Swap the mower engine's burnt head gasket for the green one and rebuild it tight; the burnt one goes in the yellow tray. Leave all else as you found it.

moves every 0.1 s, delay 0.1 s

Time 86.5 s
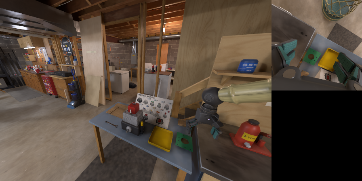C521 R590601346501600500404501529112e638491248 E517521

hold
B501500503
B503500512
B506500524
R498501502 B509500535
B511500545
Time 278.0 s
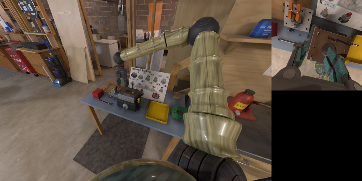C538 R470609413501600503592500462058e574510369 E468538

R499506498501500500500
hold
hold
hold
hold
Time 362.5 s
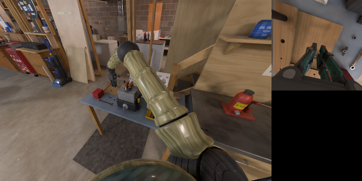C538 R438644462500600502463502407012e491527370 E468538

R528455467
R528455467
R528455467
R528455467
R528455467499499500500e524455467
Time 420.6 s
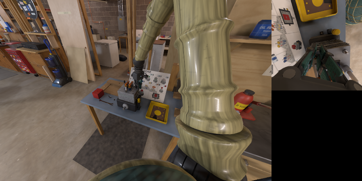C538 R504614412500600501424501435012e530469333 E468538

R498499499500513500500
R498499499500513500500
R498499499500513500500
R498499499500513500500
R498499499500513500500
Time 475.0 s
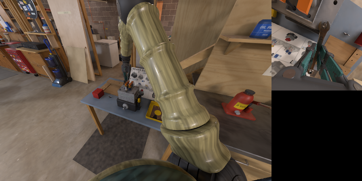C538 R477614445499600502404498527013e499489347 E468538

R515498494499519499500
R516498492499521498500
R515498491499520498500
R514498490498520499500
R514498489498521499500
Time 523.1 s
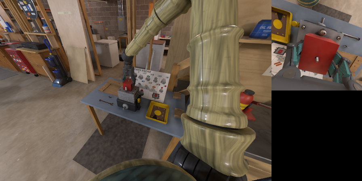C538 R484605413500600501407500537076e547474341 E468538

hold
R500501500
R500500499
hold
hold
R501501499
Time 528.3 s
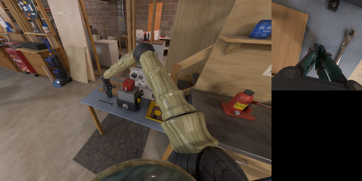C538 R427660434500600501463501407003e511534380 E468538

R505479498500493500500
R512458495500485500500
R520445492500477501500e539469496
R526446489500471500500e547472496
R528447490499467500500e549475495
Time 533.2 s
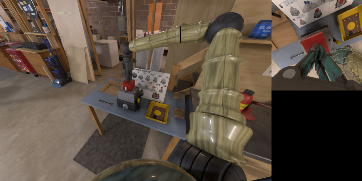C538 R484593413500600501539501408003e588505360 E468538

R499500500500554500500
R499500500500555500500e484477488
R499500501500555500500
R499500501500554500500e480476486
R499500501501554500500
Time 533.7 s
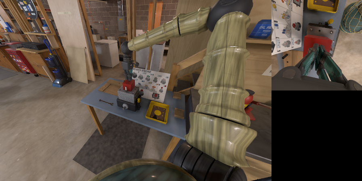C538 R484593413500600500441500420003e580492354 E468538

R499500501501554500500e474474484
R499500501501554500500
R499500501501554499500e468476482
R499500501500555499500
R499500501500555500500
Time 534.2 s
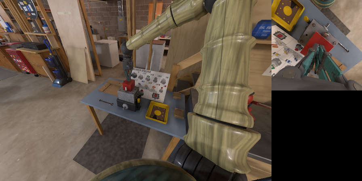C538 R484593413500600501400500510003e566479345 E468538

R500500501501554500500e461479480
R500499501500554499500
R500499501500554499500e458484480
R500499501500553500514
R500499501501538500500
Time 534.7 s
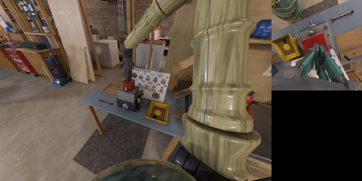C538 R484593413501600500458500591003e545468334 E468538

R500499501501516499500
hold
R500500500500499500534
R500500499500482500500e517504508
R500500499500458500500
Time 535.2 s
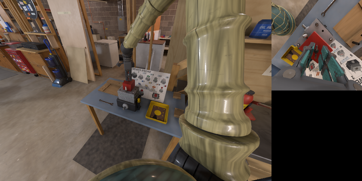C538 R484593413501600501490500600032e536466330 E468538

R501501500500445500500e544515521
R501501500500442500500
R499500500500441500500e543521523
R498499499500441499500e541524523
R500500499500441499500
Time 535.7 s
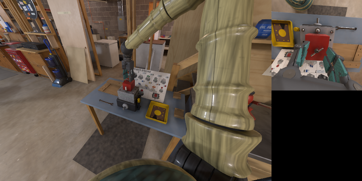C538 R484593413500600501418500558054e558474340 E468538

R501501500500442500500e535527520
R500501500499443500500
R499500499500444500500e528527518
R499500499500444500500
R500500499500444500500e523527516
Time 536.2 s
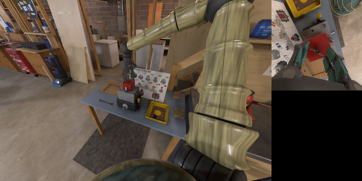C538 R484593413500600501418501443054e576488351 E468538

R499500499500445500478
R499500500500446500500e517524513
R499500499499456500460
R500500499500477500464
R500500500500493500500
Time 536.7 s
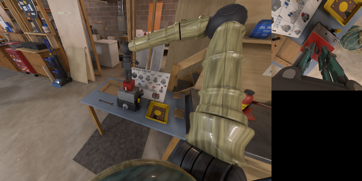C538 R484593413500600501497501400023e586501358 E468538

hold
hold
hold
R500499500500509500500
R499499500500530500500e493488494
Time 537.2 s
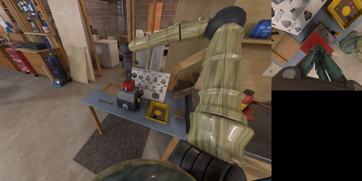C538 R484593413500600500508500400003e587502359 E468538

R499499500501547500500
R499499500501555500500e483477487
R499499500500557500500
R500499501500557500500e478474484
R500499501501556500500
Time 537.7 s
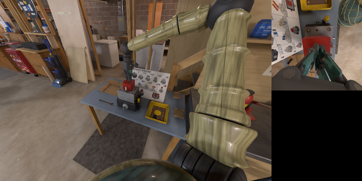C538 R484593413500600501426500433003e579492353 E468538

R499499501501557499500e471472482
R499499501500559499500
R499499501500559500500e465473479
R499499501500559500500e463475479
R500498501500559499500
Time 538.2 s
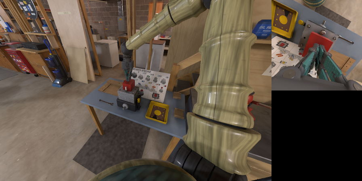C538 R484593413500600501406500535003e564478344 E468538

R499498501500559499500e457479478
R499498501500559500500
R499498501501557500514e456484478
R499498501501537500500
hold
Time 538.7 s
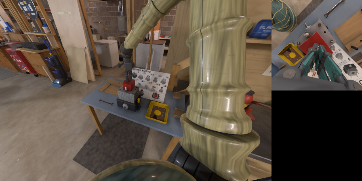C538 R484593413501600500486500599011e541467333 E468538

R501500500500502500500
R501500500500497500534
R500500499500477499500
R499500499500457499500e532510515
R501500500500466500500
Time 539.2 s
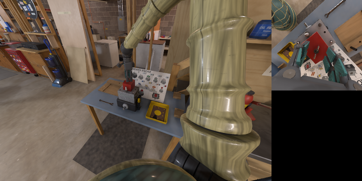C538 R484593413501600501467500595054e541467332 E468538

R502500501500487501500
R498499499500498500500
hold
R499500499500498500500
R501501500500478500500
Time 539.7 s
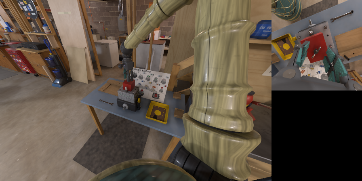C538 R484593413501600501448500586054e548469336 E468538

R501500500500455500500e534516517
R500499499500444500500
R500500500500441500500e540524522
R499501500500441500500
R499501500500442500500e534528521
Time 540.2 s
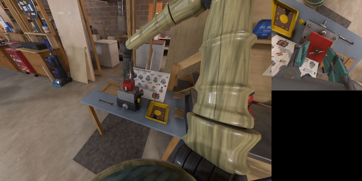C538 R484593413500600501401500512054e564478344 E468538

R500500499500443500500
R500500499500444500500e527527518
R500500499500444500500
R499500500500444500478e521527515
R499500499500445500500
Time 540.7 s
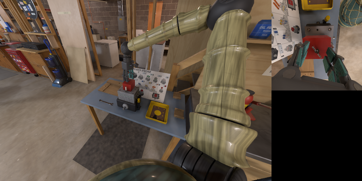C538 R484593413500600501444501417054e580492354 E468538

R500500499500447500500e516524513
R500500499500459500462
R500500500500480500500
hold
hold
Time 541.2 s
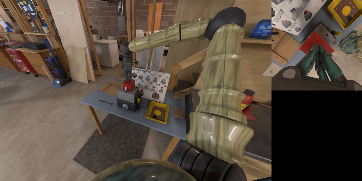C538 R484593413500600501510501400004e587503359 E468538

R499499500500513500500
R499499500500535500500e490486493
R499499500500550500500
R499499500500555500500e482476487
R499499500500556500500e480475486
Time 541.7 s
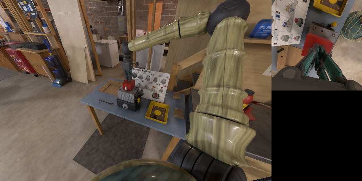C538 R484593413500600501457500410003e583497356 E468538

R499499500500557499500e477474485
R499499500500557499500
R499499500500558499500e471473482
R499498500500559499500
R499498500500558500500e465474480
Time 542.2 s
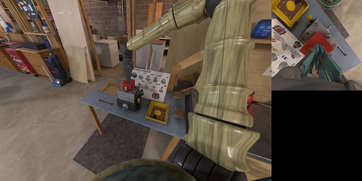C538 R484593413500600501400500496003e571483348 E468538

R499498500500559500500
R499498500500559500500e459477479
R499498500500559500500
R499498500500559500500e457483479
R499498501500553500514
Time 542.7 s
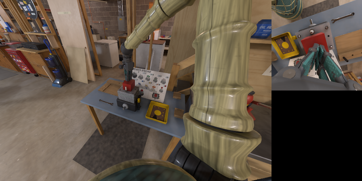C538 R484594413500600501454500589003e549470336 E468538

R499498501500531500500
R499498500
R500500499500501500500
R501500499500494500534
R500500499500472500500e523507512
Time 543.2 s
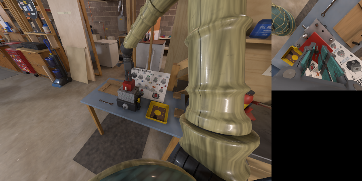C538 R484593413501600500490500599023e538466331 E468538

R499500500500451500500e540513520
R501501501500443500500e544518523
R501501500500442500500
R500500499500442499500e541523522
R499499499500441499500
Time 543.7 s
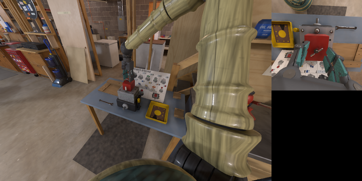C538 R483593413500600501420500559054e556473340 E468538

R500500500500442500500e536526521
R500501500500442500500
R500500499500443500500e529528518
R499500499499444500500
R499500499499444500500e523527516
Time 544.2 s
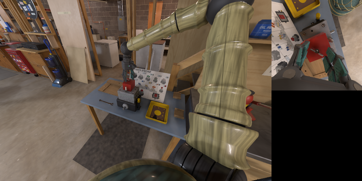C538 R484593413501600502411501454054e576488351 E468538

R499501500500445500478
R500501500500445500500e518524513
R500500499500447500460
R500499499500463500462
R500500500500485500500
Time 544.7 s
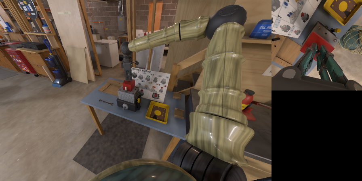C538 R484593413500600501503501400006e586501358 E468538

R499499500
R499499500500501500500
R499499500500517500500e498496498
R499499500500539500500
R499499500500551500500e486479489
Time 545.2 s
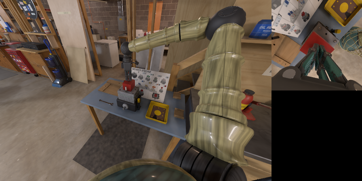C538 R484593413500600501491501400003e586502359 E468538

R499499500501555500500
R499499500501556500500e481475485
R499499500500557500500
R499499500500557500500e475473484
R499499500500557500500
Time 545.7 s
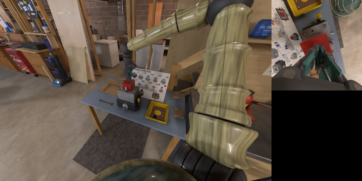C538 R484593413500600501409500458003e576489352 E468538

R499499500500558499500e468473481
R499499500500559499500
R499499500500559500500e462475479
R499499500500559500500e461478479
R499498500500559499500
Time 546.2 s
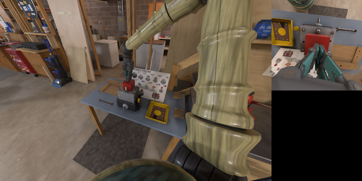C538 R484594413500600501422500563003e559475341 E468538

R499498500500559500500e456482478
R498498500500549500500
R499498500500526500500
hold
hold
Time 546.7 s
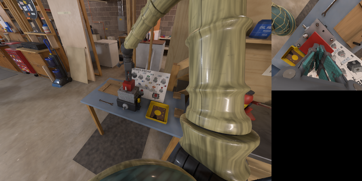C538 R484594413501600500491500600003e540467332 E468538

R499498500500499500514
R498498500
R498498501
hold
R500500500500498500534
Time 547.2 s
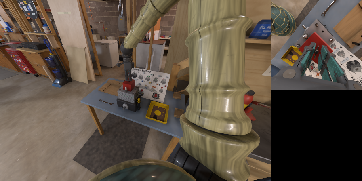C538 R484593414500600500491500600020e539467332 E468538

R500500499500480500500e518505508
R500500499500456500500
R501501500500444500500e543517521
R501501500500442500500e544520522
R500500499500442500500e542522522
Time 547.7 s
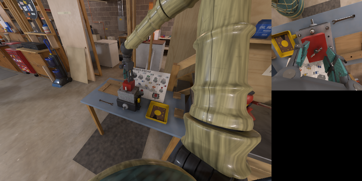C538 R484593413501600500431500573054e551471338 E468538

R499500499500442500500
R499500499500442500500e535526521
R499500500500441500500
R500500500500442500500e530528518
R500501499500444500500
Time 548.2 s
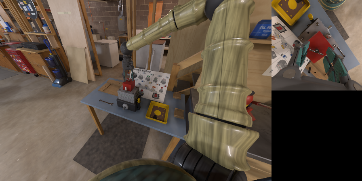C538 R483593413500600501405501470054e572485349 E468538

R500500499500445500500e523527516
R499500500500444500478
R499500500500445500500e518525513
R500500499500446500500
R500500499500457500469
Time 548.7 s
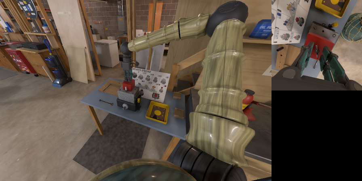C538 R483593413500600501480501402032e584499357 E468538

R499500499500478500500
hold
hold
R499499500500511500500e499498500
R499499500500532500500
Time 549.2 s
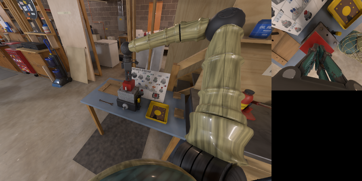C538 R484593413500600501508501400003e587503359 E468538

R499499500500549500500e488480490
R499499500500555500500
R499499500500557500500e481475486
R499499500501557500500
R499499500501556500500e476474484
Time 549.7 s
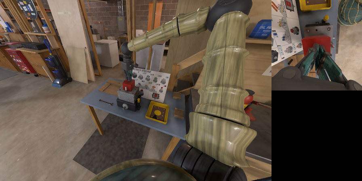C538 R484594413500600501424500434003e580493354 E468538

R499499500500557500500
R499499500500559500500e470473482
R498499500500559499500
R498499500500558499500e463475480
R498498500500559500500
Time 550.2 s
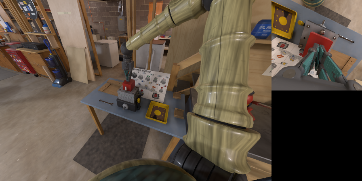C538 R484594413501600501407500538003e565479345 E468538

R499498500500559500500e459478478
R498498500500559500500e457481479
R498498500500554500514
R498498501500534500500
hold
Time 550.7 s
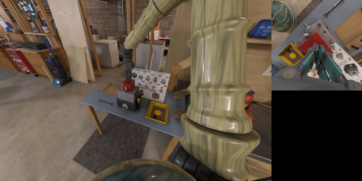C538 R484594413500600500486500599015e543468334 E468538

R501500500
R502500500500496500534e506501502
R500500499500475500500e522507510
R499500499500453500500e537513518
R501501500500443500500e543518521
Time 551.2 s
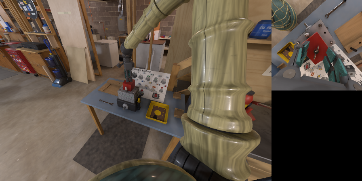C538 R484593413501600500465500594054e545468334 E468538

R501501500500441500500e543521522
R499500499500441500500
R499499499500441500500e537525521
R499500499500442500500e536528521
R500501500500442500500
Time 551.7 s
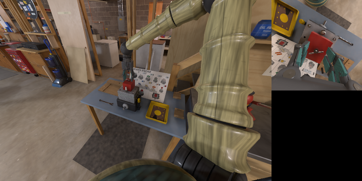C538 R484593413501600501402501520054e567480346 E468538

R500501500500443500500e528527518
R499500499500444500500
R499499499500445500500e522526515
R500500499500444500478
R500501500500445500500e517525513
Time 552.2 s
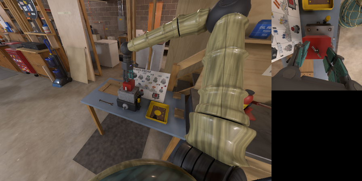C538 R483593413500600501445501416054e581495355 E468538

R500500500500447500460
R499500499500461500460
R499500499500482500500
hold
hold
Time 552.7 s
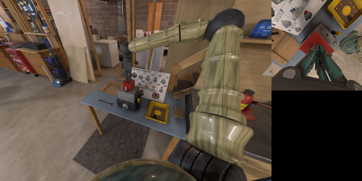C538 R483594413500600501510501400003e587504360 E468538

R499499500500514500500e498497499
R499499500500534500500
R499499500500547500500
R499499500500550500500e486479489
R499499500500550500500
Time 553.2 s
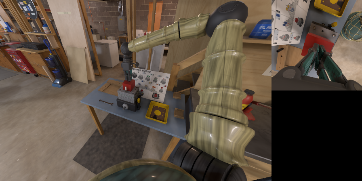C538 R483594413500600501468501405003e584499357 E468538

R499499500500550500500e483478488
R499499500500537500500
R499499500500517500500
hold
hold
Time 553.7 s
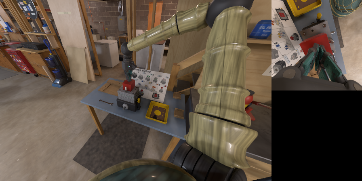C538 R484594413500600501413500450003e578490353 E468538

R499499500500510500500
R499499500500521500500e490491494
R499499500500526499500
R499499500500526500500e487488492
R499499500500526500500
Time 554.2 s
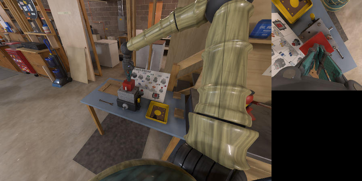C538 R484594413500600501404500474003e574487350 E468538

R499499500500526500500e486488492
R499499500500527499500e486489492
R499499500500527500500
R498499500500527500500
R498499500500528500500e482487491
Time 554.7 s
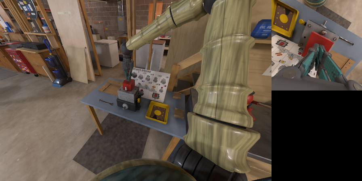C538 R484594413500600501403500526003e567480346 E468538

R498498500500528500500
R498498500501526500500
R498498500501521500500e487492492
R498498500500515500500
R498498500501512500500
